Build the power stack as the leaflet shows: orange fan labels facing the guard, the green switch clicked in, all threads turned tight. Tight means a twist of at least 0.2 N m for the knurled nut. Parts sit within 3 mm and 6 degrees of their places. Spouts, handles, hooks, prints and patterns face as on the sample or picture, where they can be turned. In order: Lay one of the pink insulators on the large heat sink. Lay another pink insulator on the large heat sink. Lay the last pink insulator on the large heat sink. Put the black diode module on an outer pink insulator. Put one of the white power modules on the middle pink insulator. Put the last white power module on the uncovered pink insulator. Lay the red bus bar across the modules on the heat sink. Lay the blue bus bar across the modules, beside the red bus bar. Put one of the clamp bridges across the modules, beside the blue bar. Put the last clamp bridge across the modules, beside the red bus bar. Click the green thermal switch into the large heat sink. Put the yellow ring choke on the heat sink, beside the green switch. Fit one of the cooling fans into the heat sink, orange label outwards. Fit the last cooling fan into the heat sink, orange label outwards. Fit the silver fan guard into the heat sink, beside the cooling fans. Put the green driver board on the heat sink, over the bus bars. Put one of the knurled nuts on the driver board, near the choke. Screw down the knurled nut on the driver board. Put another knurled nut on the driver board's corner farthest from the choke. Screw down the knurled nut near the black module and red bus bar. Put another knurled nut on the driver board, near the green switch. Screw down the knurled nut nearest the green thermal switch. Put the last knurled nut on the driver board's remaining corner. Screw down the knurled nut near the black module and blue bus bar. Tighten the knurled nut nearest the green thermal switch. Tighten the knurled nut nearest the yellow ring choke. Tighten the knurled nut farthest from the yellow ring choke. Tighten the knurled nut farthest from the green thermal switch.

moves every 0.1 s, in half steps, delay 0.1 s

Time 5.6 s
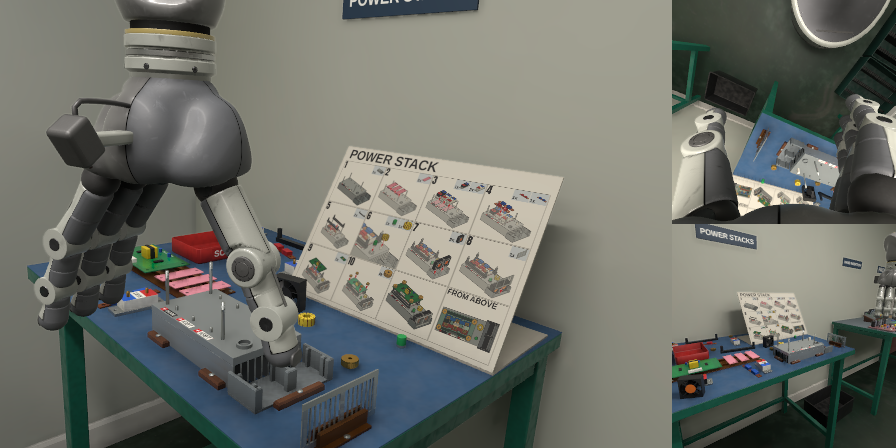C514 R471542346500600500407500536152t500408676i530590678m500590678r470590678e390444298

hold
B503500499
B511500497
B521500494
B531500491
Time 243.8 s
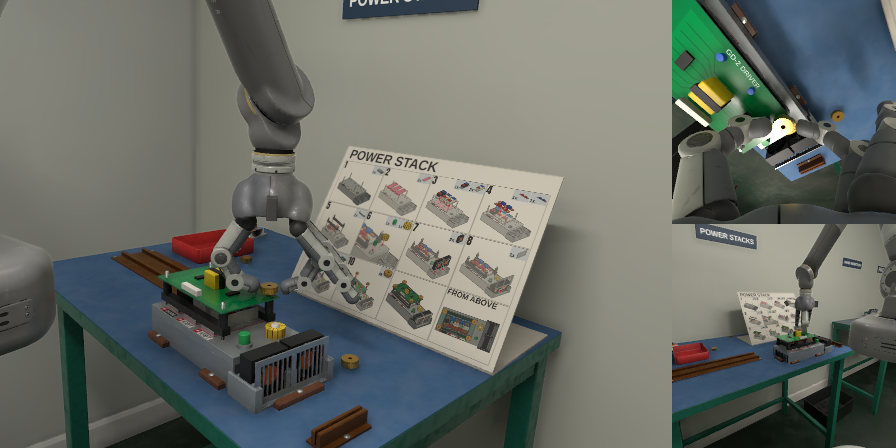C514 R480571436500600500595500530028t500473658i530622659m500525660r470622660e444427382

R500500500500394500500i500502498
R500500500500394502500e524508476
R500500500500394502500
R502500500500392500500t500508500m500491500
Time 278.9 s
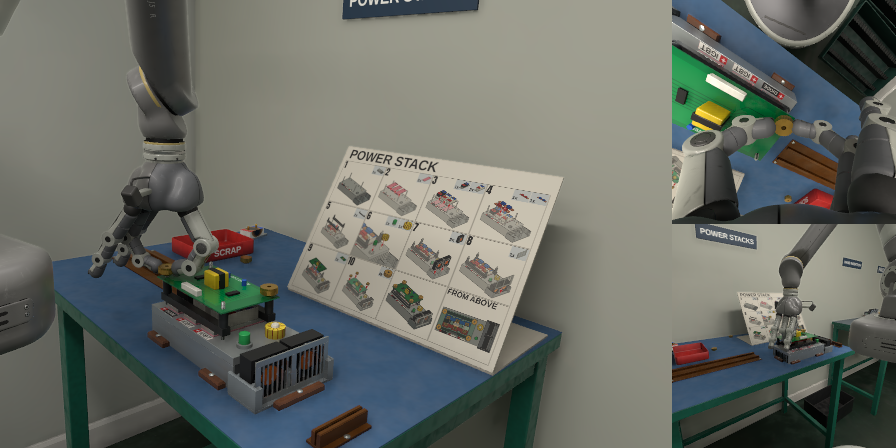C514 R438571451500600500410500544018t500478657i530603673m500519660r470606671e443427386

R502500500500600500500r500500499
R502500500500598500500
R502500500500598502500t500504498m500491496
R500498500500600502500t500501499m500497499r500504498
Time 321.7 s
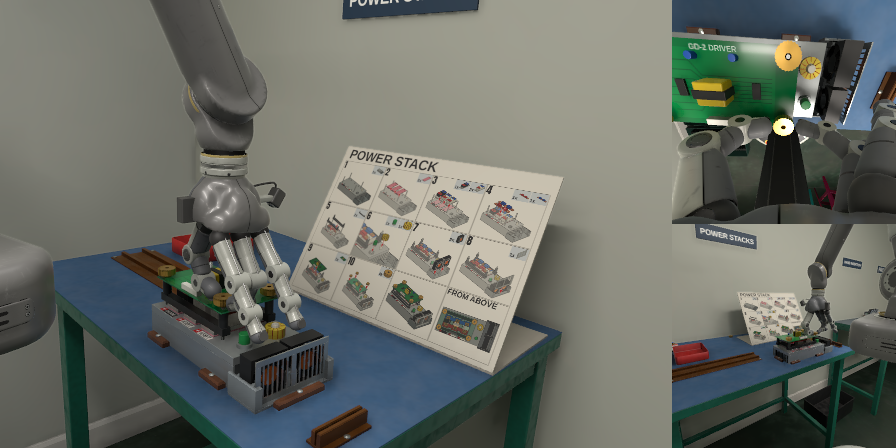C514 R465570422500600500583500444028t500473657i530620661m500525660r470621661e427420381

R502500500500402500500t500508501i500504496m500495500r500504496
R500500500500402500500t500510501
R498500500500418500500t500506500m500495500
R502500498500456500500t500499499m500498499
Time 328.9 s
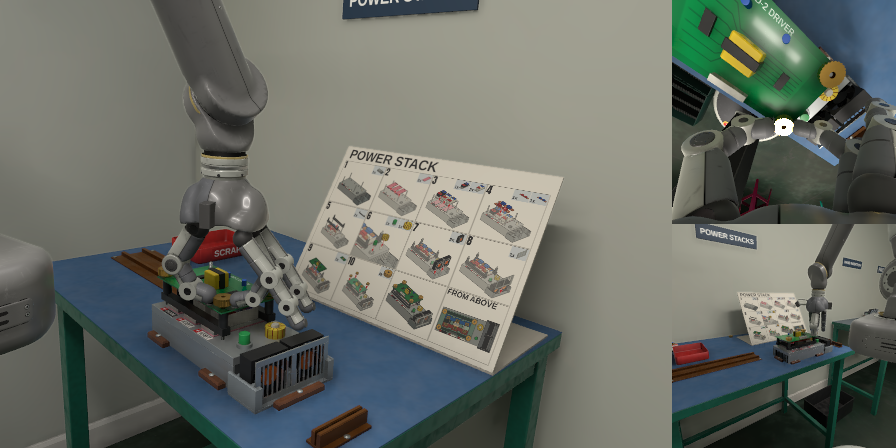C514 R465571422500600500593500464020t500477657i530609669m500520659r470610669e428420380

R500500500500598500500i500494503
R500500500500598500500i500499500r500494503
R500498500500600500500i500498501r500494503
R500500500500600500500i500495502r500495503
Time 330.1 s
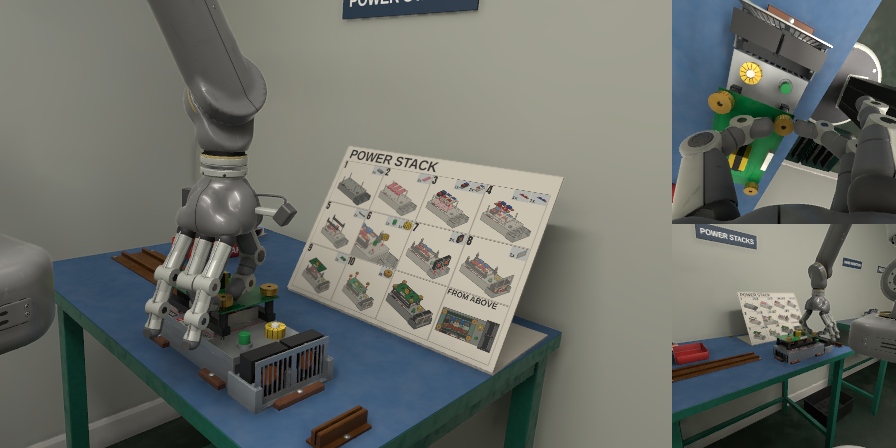C514 R465571422500600501474500403025t500474657i530601674m500523660r470600674e424420384

R500500500500402500500
R500500500500402500500i500511493m500501500r500511493
R500500500500400500500i500516490r500515490
R500500500500400500500i500516489m500501500r500519487
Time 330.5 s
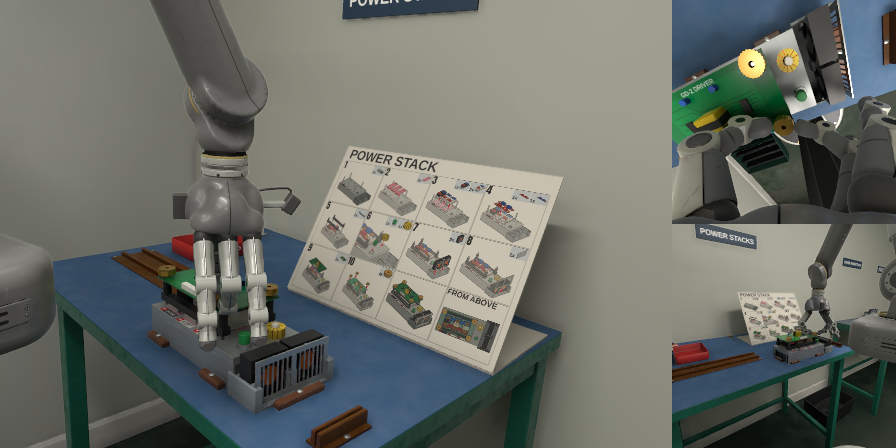C514 R465571422500600500549500413027t500473657i530610668m500524660r470608669e426420382

R500500500500402500500i500513490m500501500r500514490
R500500500500402500500i500505495r500510492
R500500500500402500500t500505500i500508493m500496500r500506495
R500500498500400500500t500510500m500491500
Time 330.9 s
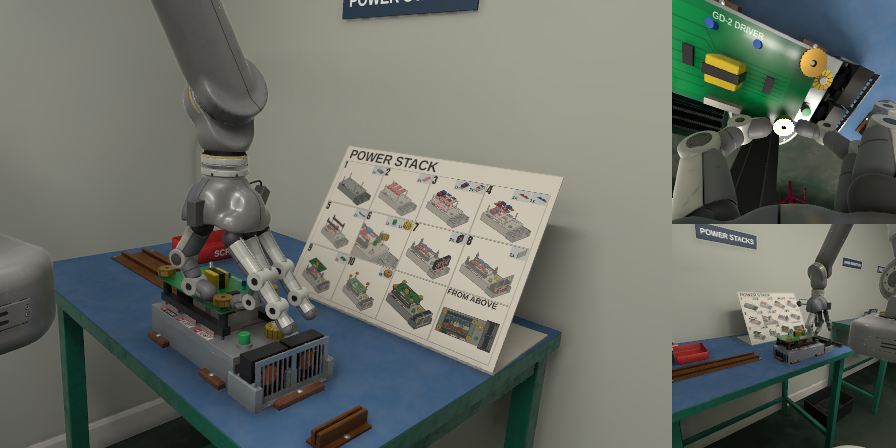C514 R465571422500600500596500472027t500474657i530618663m500524660r470623658e428420381

R500500498500404500500t500501500i500506495m500498499r500501499e512502486
R500500500500442500500t500502499i500502499m500496498r500496504
R500500500t500503497i500496503m500492495r500493506
Rt500505497i500492507m500491495r500493506
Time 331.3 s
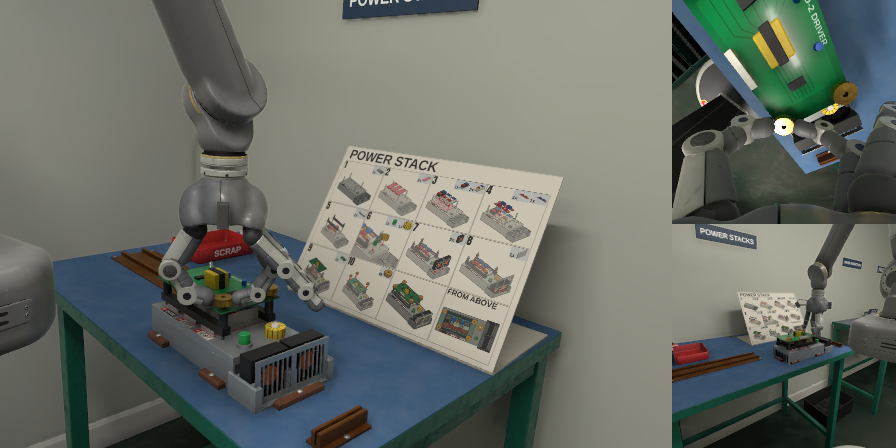C514 R465571422500600500598500518020t500477657i530621660m500520659r470621660e429421379

Rt500507497i500492506m500490495r500492506
R500498500500508500500i500492506m500490496r500492506
R500498500500544500500i500492505r500492506
R500500500500584500500i500492505r500492505
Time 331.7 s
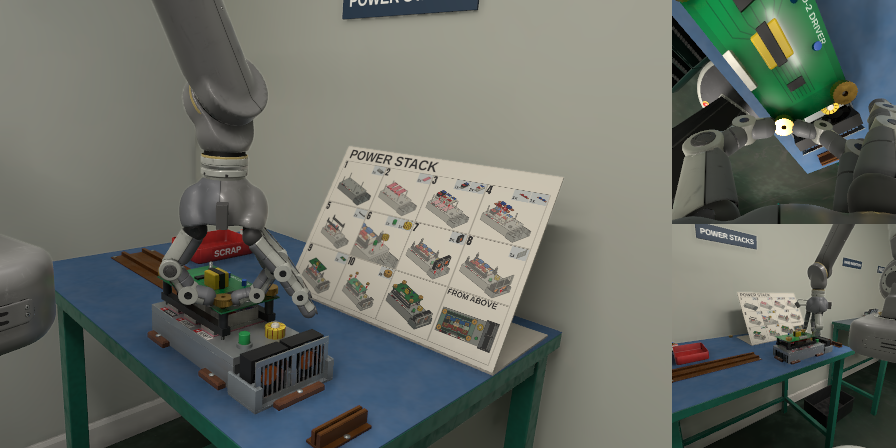C514 R465571422500600500600500502018t500478657i530611668m500520659r470612667e429421379

R500500500500600500500i500492505m500489495r500492505
R500498500500600500500i500492505r500494504
R500500500500598500500i500492504r500493504
R500500500500598500500
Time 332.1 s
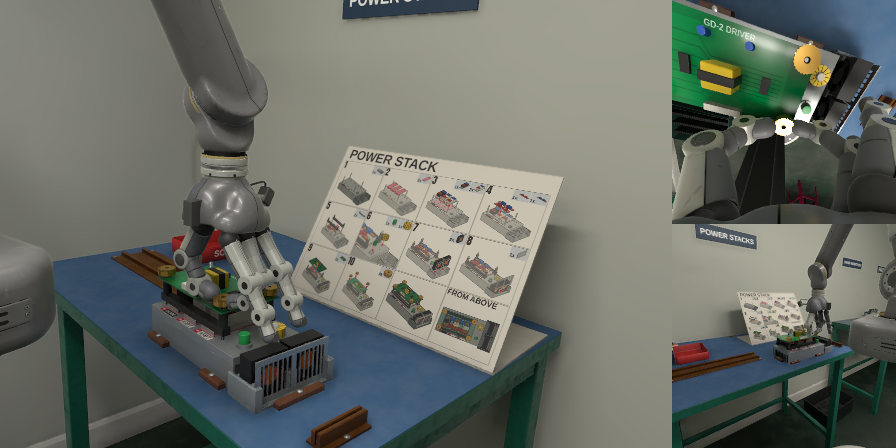C514 R465571422500600500573500432018t500478657i530601674m500519659r470604673e427420381

R500498500500598500500t500507497i500496502m500490496r500498501
R500500500500598500500i500496502r500498501
R500500500500600500500
R500500500500598500500t500506497
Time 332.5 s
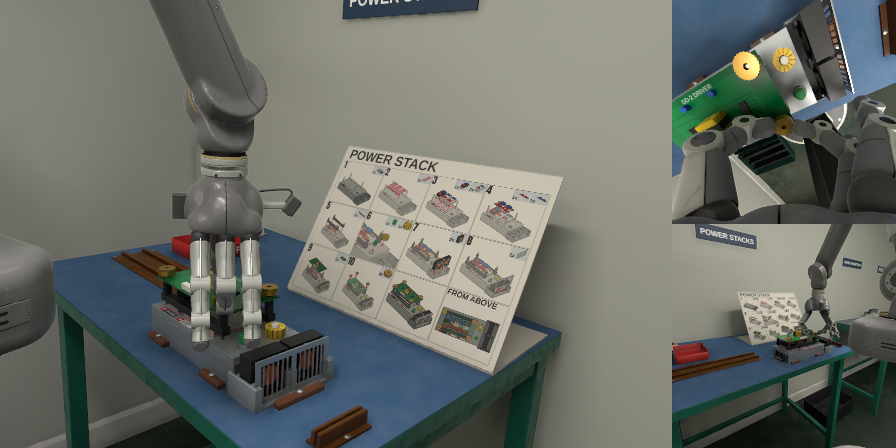C514 R465571422500600500505500400018t500478657i530596676m500520659r470600674e425420383

R500500500500598500500t500503499i500500499m500495498r500499500
R500500500500598500500t500499500i500502499m500499500r500501499
R500500500500552500500t500498500m500501500e500500500
R500500498500470500500t500497500m500503500
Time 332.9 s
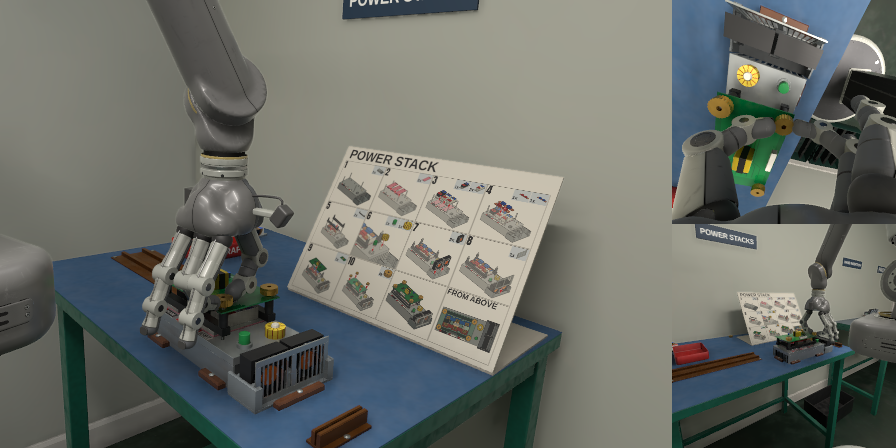C514 R465571423500600501446500416021t500477657i530597675m500521660r470600674e424420384

R502500498500418500500t500497500m500503500r500501500
R500500500500402500500
R500500500500400500500t500498500
R500500500500400500500
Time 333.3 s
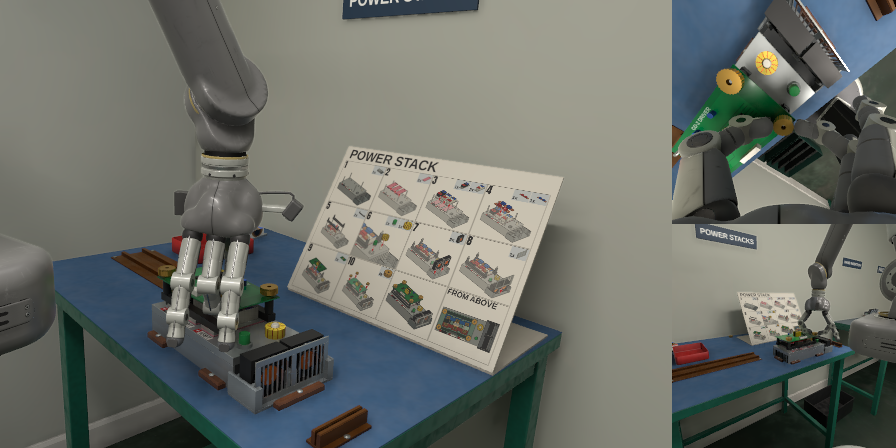C514 R465571422500600500512500401026t500474657i530598675m500523660r470601674e426420383

R500500500500400500500i500512493m500501500r500510494
R500500500500402500500i500517490r500514491
R500500500500402500500i500519488m500501500r500518487
R500500500500402500500i500515489r500512491e512500486
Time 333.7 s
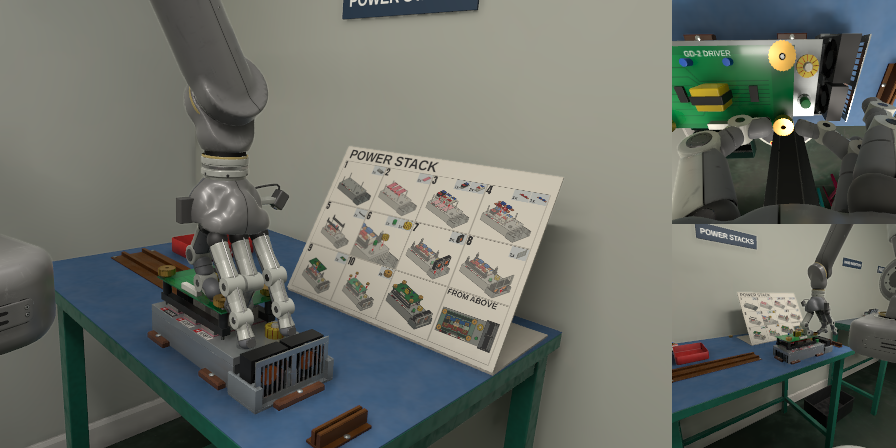C514 R465571422500600500579500438028t500473657i530613666m500524660r470614666e427420381

R500500500500402500500t500505501i500512491m500496500r500511491
R500500500500400500500t500506501m500495500
R498500500500406500500t500505500m500495500
R500498500500442502500t500499499m500499499
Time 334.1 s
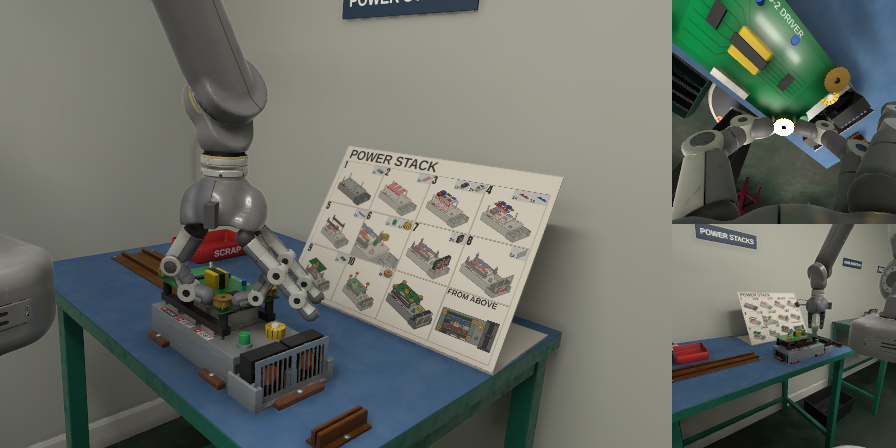C514 R465571422500600500600500509022t500477658i530624657m500522661r470624657e429420379

R500500500500482502500t500501498i500498502m500495497r500498502
R500500500t500504497i500493506m500491495r500494505
Rt500506497m500489495r500493506
R500498500500508500500i500492506r500492506
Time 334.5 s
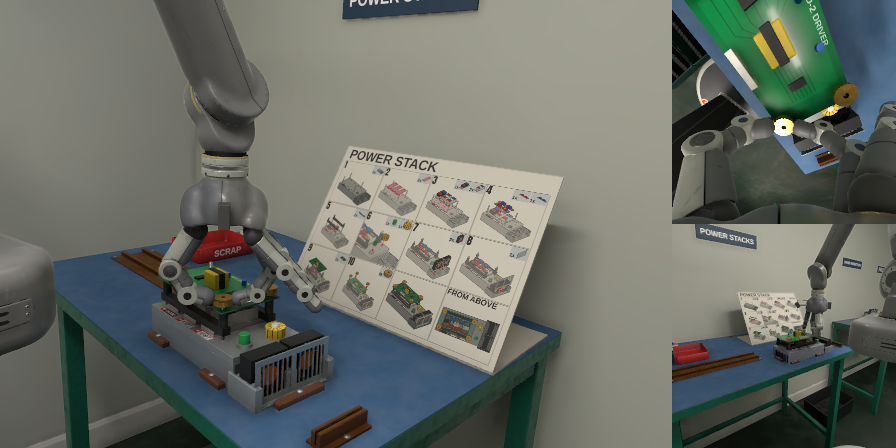C514 R465571422500600500598500518019t500477657i530619662m500520659r470620661e430421379

R500498500500546500500t500506498i500492506m500489496r500492506
R498500500500584500500i500492506r500492506
R498500500500598498500t500507497i500492505m500489495r500492505
R500500500500600498500i500492505r500492505
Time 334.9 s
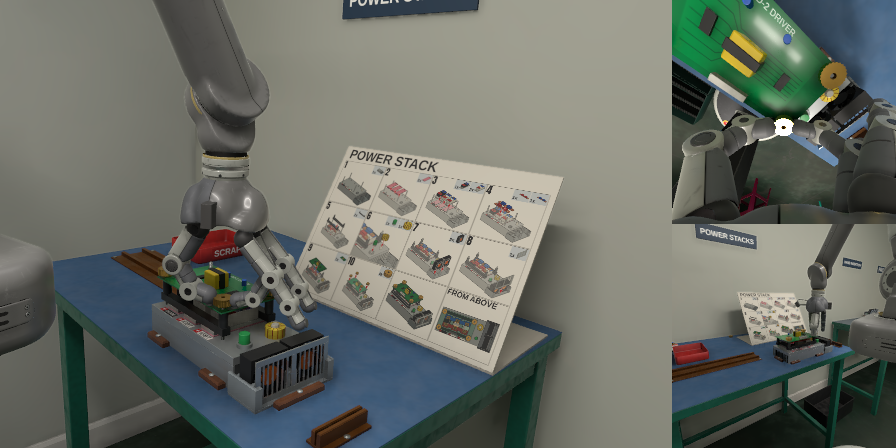C514 R465571422500600500594500465018t500478657i530610668m500519660r470610668e428420380

R500500500500600500500i500492505r500492505
R500500500500600500500i500492505r500492505
R500500500500598500500
R500498500500598500500
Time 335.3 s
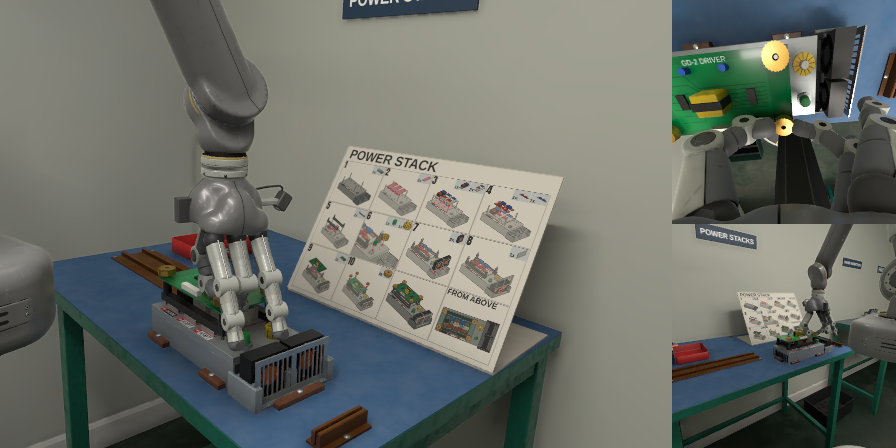C514 R465571422500600500542500409018t500478657i530601674m500519660r470601674e426420382

R500498500500598500500
R500500500500598500500
R500500500500598500500t500503499m500495498e498500502
R500500500498598500500t500499500m500500501
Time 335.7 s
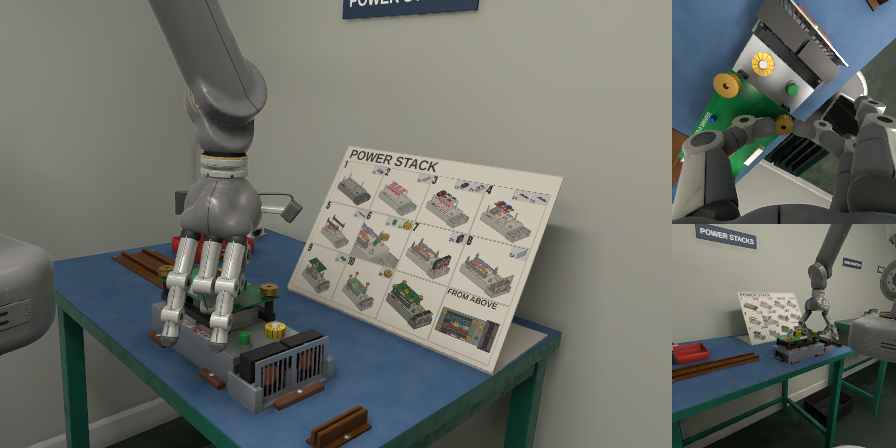C514 R465571422500600501467500406018t500478657i530600675m500520660r470600675e425420384

R500500500498552500500t500498500m500501500
R500500500500470500500t500497500m500503500
R502500498500418500500t500497500m500503499
R502500500500402500500t500497500
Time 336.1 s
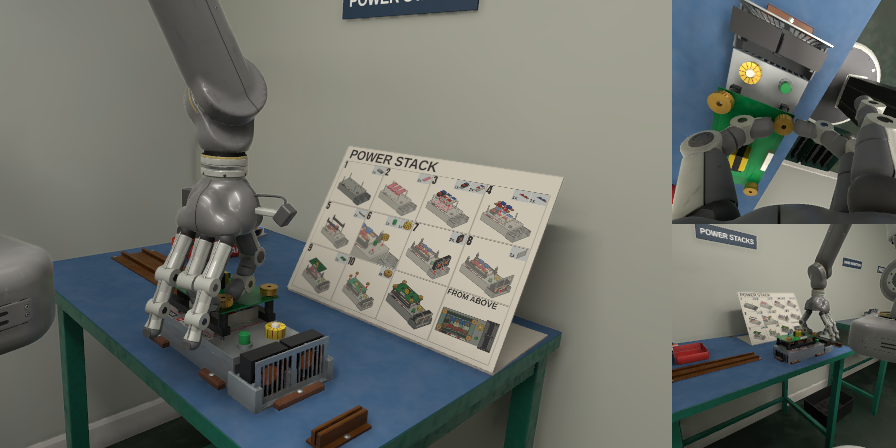C514 R465571422500600500474500403024t500475658i530600675m500522660r470600675e425420384

R500500502502400500500
R498500500502400500500t500499500i500505497m500501500r500505497
R500500498500402500500i500514491m500501500r500514491
R500500500500402500500i500515491r500519487
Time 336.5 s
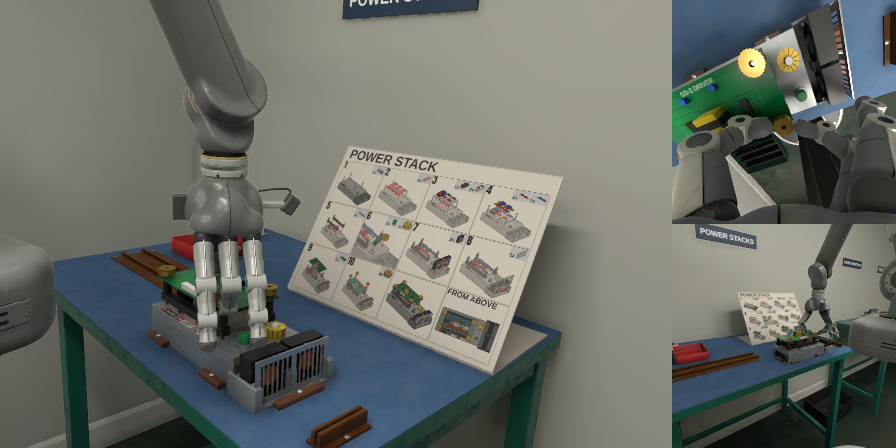C514 R465571422500600500549500413027t500473657i530604672m500524660r470605672e426420382

R500500500500402500500i500515490
R500500500500402500500i500512490r500512491
R500500500500400500500t500505500i500510492m500496500r500508493e512500488
R500500500500400500500t500504500m500497500
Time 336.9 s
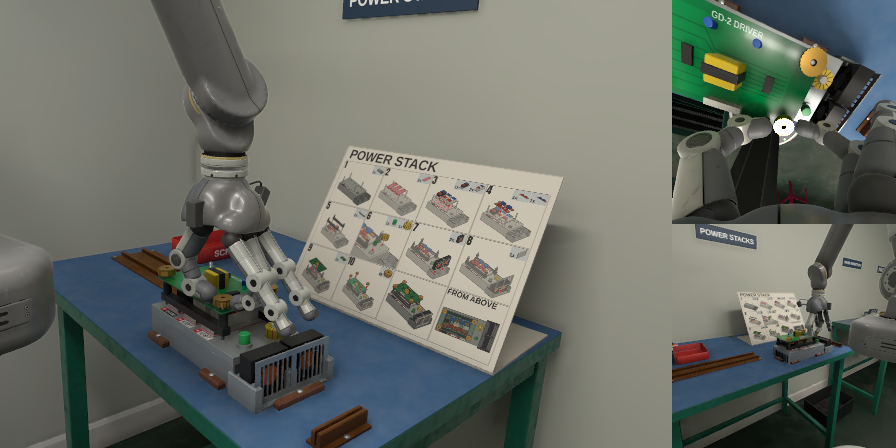C514 R465571423500600500596500472027t500474657i530621660m500524660r470623658e428420380

R500500498500406500500t500502500i500502499m500497499r500500499
R500498500500442500500t500504498i500495504m500494497r500499501
Rt500506497i500492506m500490495r500496503
R500500500i500491507r500494505
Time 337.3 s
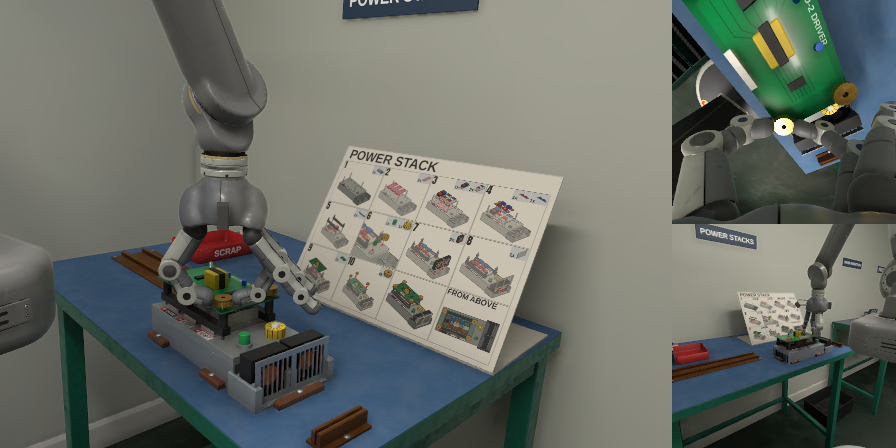C514 R465571422500600500598500518020t500477657i530617664m500520659r470618663e429420379

Rt500506498i500494504m500490496r500493505
R498498500500508500500t500506498i500497502r500495503
R500500500500544500500i500499500r500496503
R500500500500584500500t500507498m500490496r500494504
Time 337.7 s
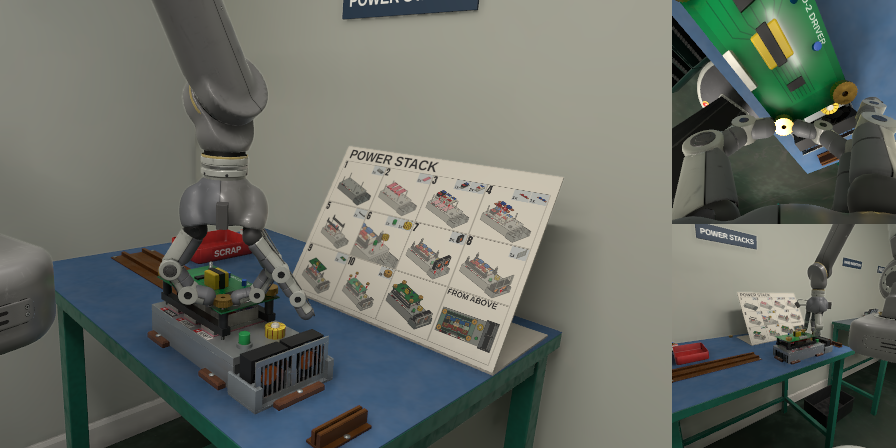C514 R465571422500600500600500503019t500478657i530605672m500520659r470610669e429420379

R500500500500600500500i500503498r500494504
R500500500500600500500r500498501
R500500500500598500500t500506497r500499500
R500500500500598500500m500489495r500499501
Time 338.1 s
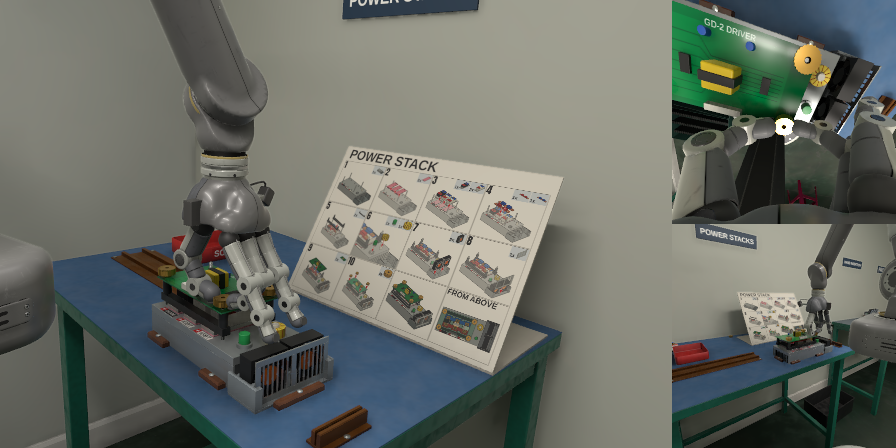C514 R465571422500600500573500432018t500478657i530605672m500520659r470605672e427420382

R500500500500598500500i500503498r500496502
R500500500500600500500
R500500500500600500500r500500499e498500504
R500500500500598500500m500490496r500499500
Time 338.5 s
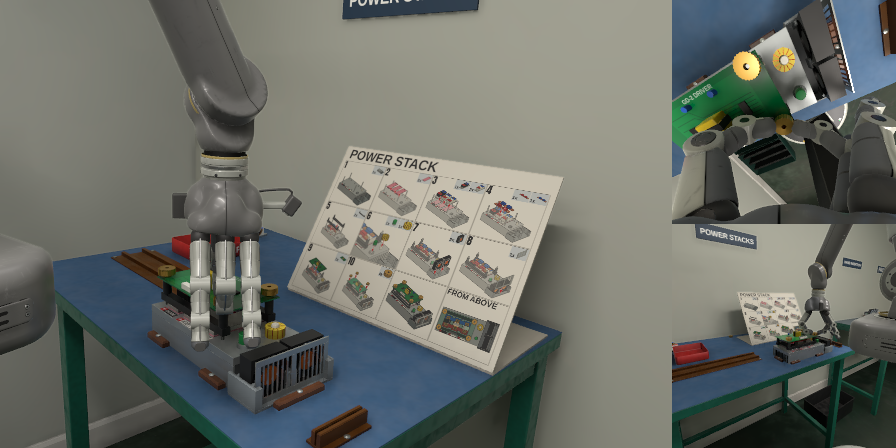C514 R465571422500600500504500400018t500478657i530605672m500520659r470602673e426420383

R500500500500598500500t500503499i500501499m500495498
R500500500498598500500t500499500i500501500m500500501r500499501
R500500498498552500500t500498500m500501500
R500502498500470500500t500497500i500502499m500503500
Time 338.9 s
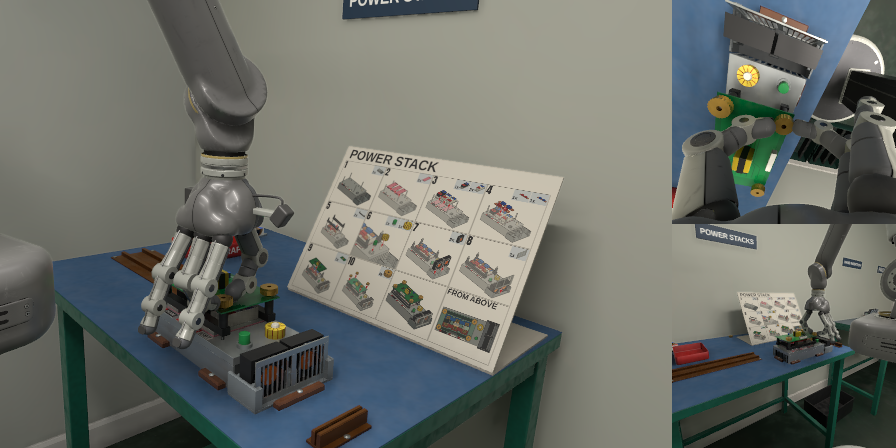C514 R465571422500600500445500416021t500476658i530604673m500521660r470602673e424420384

R502502500500416500500t500497500
R500500500500402500500i500501500r500501499
R500500500500402500500i500501500
R500500500500402500500t500499500i500509494m500501500r500511493
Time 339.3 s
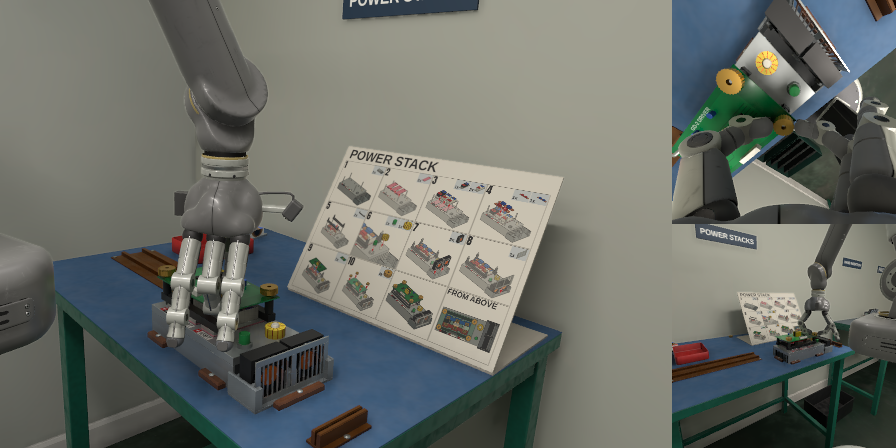C514 R465571422500600500512500401026t500474657i530606672m500523660r470602673e426420383

R500500500502400500500i500508495m500501500r500516489
R500500500502400500500i500510493m500501500r500516489
R500498500500402500500i500508494m500501500r500512491e510502486
R500500500500402500500r500508494
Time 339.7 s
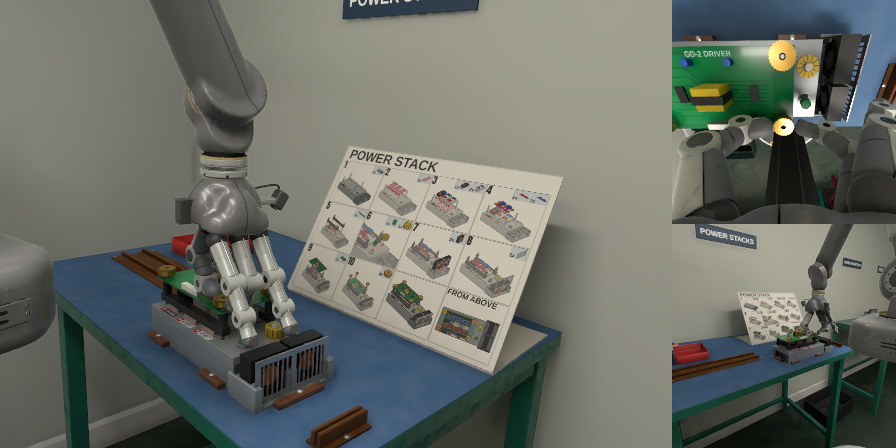C514 R465571422500600500578500438027t500474657i530616665m500524660r470619661e427420381

R500500500500402500500t500504500i500509492m500496500r500505495
R500500500500400500500t500505500m500490500
R500500500500406500500m500495500
R500500500500442500500t500499500m500500499
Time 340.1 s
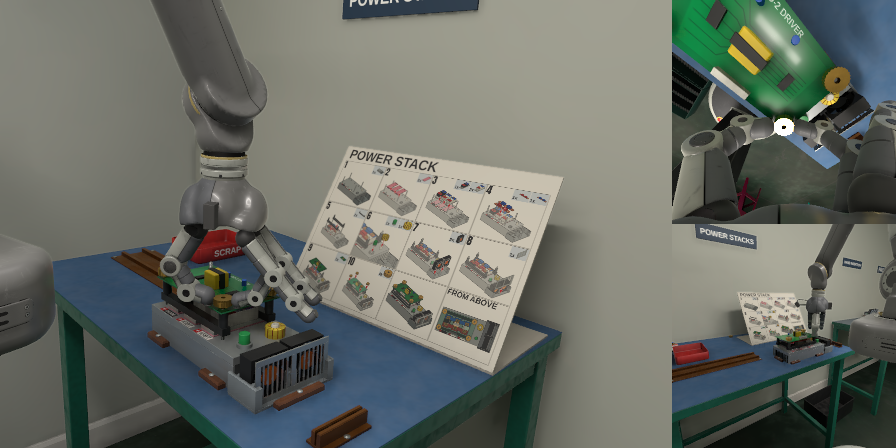C514 R465571422500600500600500509021t500476658i530621661m500521661r470620661e429420379

Rt500502499i500502498m500496497r500503497
R500500500500498500500t500504497i500498501m500491495r500499500
Rt500506497i500494504m500488495r500496503
Ri500493505m500489495r500494504
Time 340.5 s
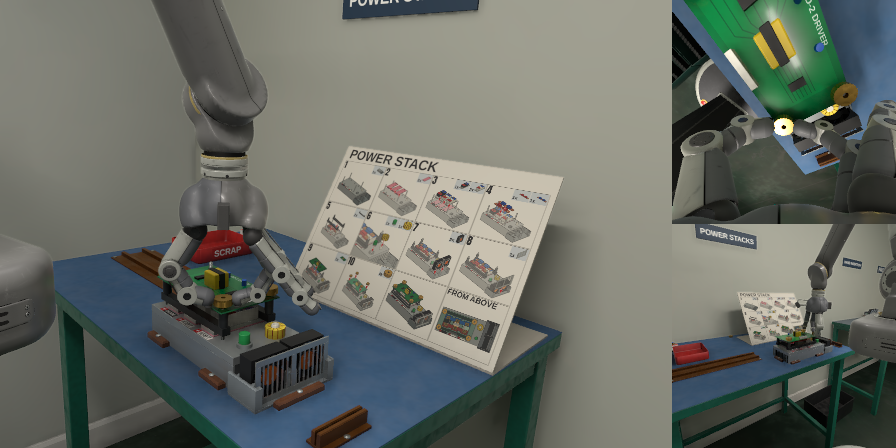C514 R465571422500600500598500518020t500476657i530615665m500520659r470615665e429421379

R498500500500508500500t500507497i500496503m500489495r500496503
R498500500500546500500i500499501r500498501
R500500500500584500500i500501500
R500500500500598500500t500506498r500501499
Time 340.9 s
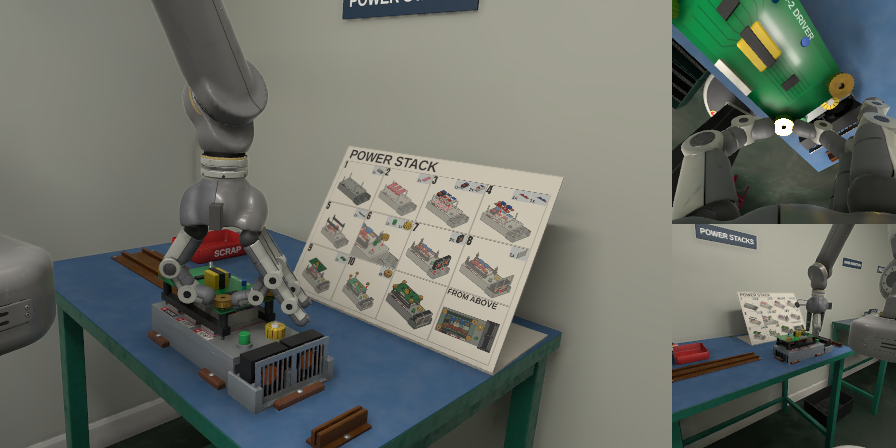C514 R465571422500600500599500483019t500477657i530608670m500520659r470605672e428420380

R500500500500600500500
R500500500500598500500i500497502
R500500500500598500500
R500500500500598500500
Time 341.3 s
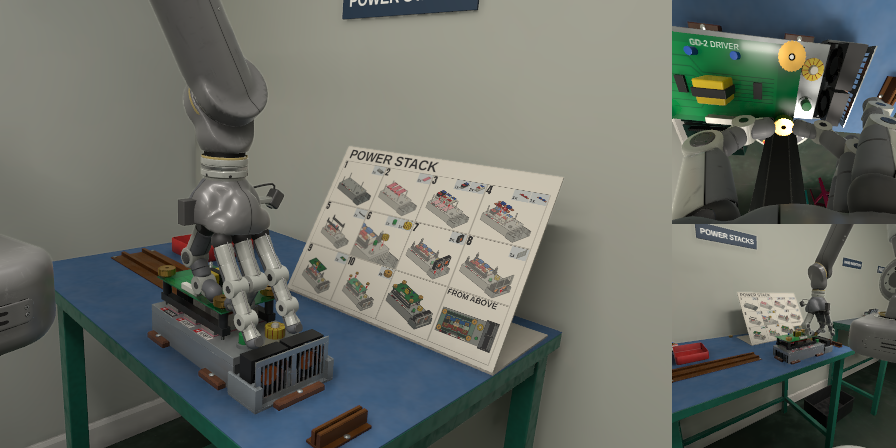C514 R465571422500600500559500419019t500477657i530607671m500520659r470604673e426420382

R500500500500598500500e498500504
R500500500500600500500
R500500500500598500500i500501499r500506496
R500500500500598500500t500503499i500501500m500495498r500502499
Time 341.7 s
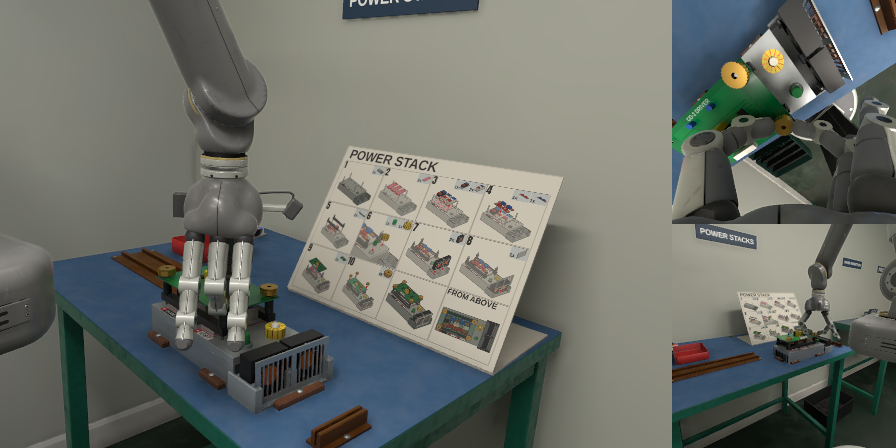C514 R465571422500600501486501401019t500477657i530605672m500520659r470604673e425420383

R500500500500598500500t500499500m500500501r500501500
Rt500498500m500502500
R500500500498472500500t500497500m500503500
R500500500498416500500t500497500m500503499r500499501
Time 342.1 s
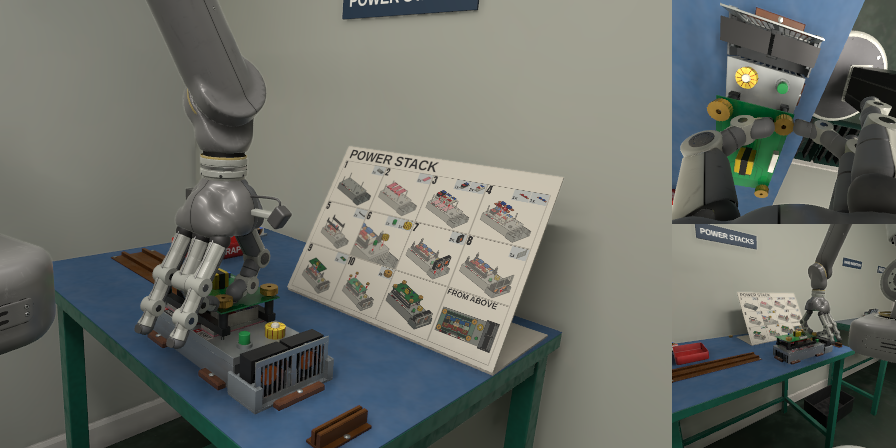C514 R465571422500600500456500410023t500475657i530606671m500522660r470604673e424420384

R500500500500400500500i500502499r500501500
R500500500502400500500i500503498r500503498
R500500500500402500500i500510493m500501500r500511493
R500500500500402500500i500511492r500516489
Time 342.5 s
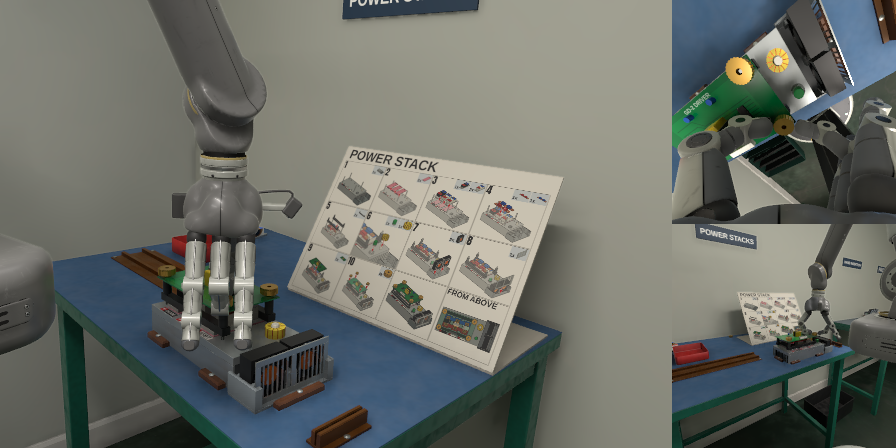C514 R465571422500600500531500405027t500473657i530609670m500524659r470605672e426420383

R500500500500402500500i500511491m500501501r500514490e512500486
R500500498500402500500i500505496r500506495
R502500498500402502500i500505496r500508493
R500500500500402502500t500504501i500509492m500496500
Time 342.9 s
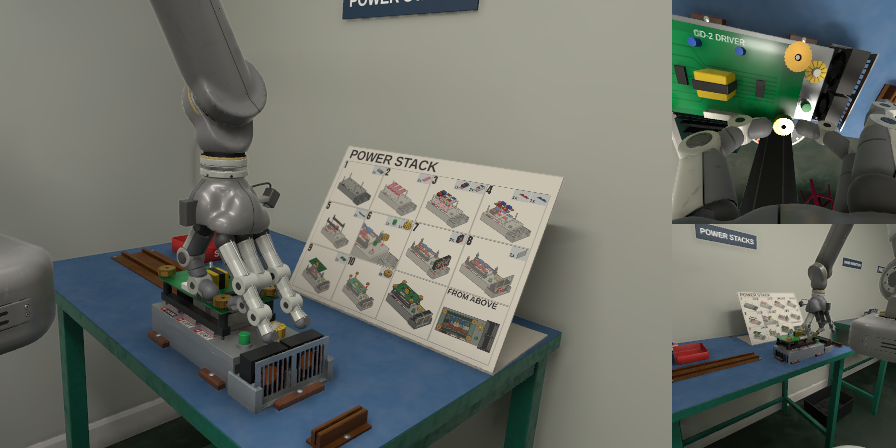C514 R465571422500600500589500454028t500473657i530616664m500525660r470619662e428420381

R500500500500400500500t500503501
R500498500500404500500t500502499i500505496m500496498r500501499
R500498500500442500500t500505498i500500499m500493497r500494505
R500500500500482500500t500507497i500495504m500489495r500493506
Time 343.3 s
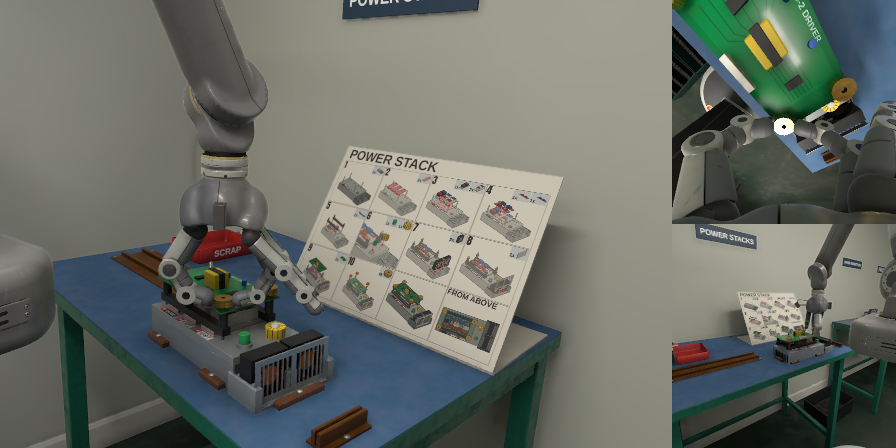C514 R465571422500600500599500517021t500476657i530621660m500521659r470622659e429421379

R500500500500498500500i500492506r500492506
Rt500506498i500492506m500490496r500492506
R500500500500508500500t500506498i500492506r500492506
R500500500500546500500i500492505m500490496r500492505
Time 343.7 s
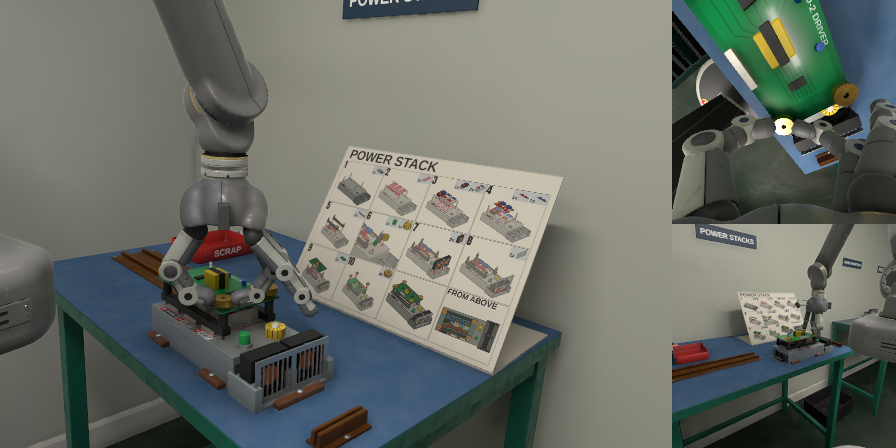C514 R465571422500600500599500515018t500478657i530612667m500519659r470613667e430421379

R500500500500584500500t500507497i500492505r500492505
R500500500500598500500i500492505r500492505
R500500500500600500500i500492505r500492505
R500500500500600500500i500493504r500493504
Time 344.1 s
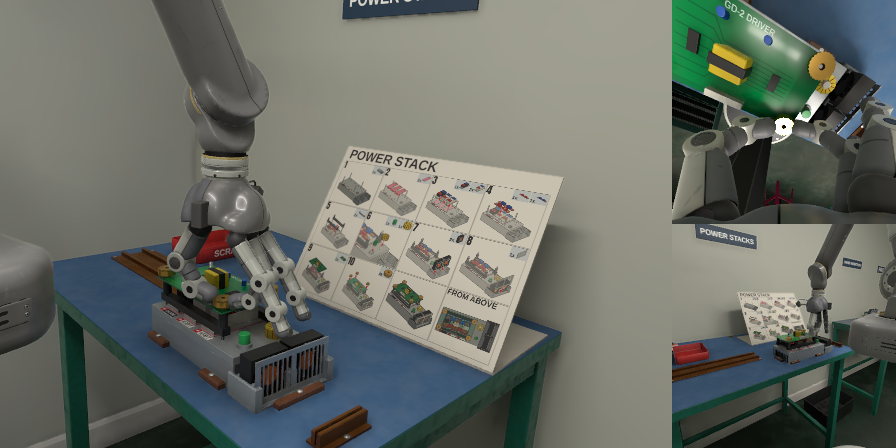C514 R465571422499600500585500447018t500478657i530603673m500519659r470603673e428420381

R500500500500598500500
R500500500500598498500
R500500500500600498500
R500500500500598500500i500499500r500498501e498500504
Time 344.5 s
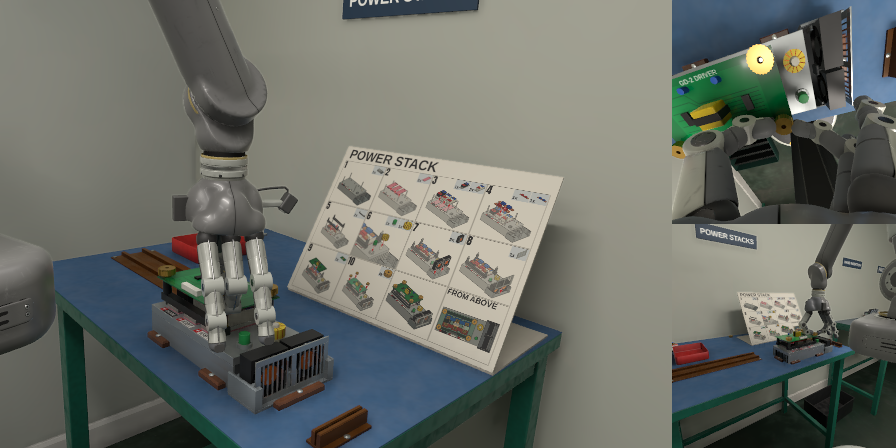C514 R465571422500600500524500403018t500478657i530599675m500520659r470599675e425420383

R500500500500598500500t500506497
R502502500500598500500t500503499m500495498r500499500
R500500500500598500500t500499500i500501500m500499500r500501499
Rt500498500m500501500
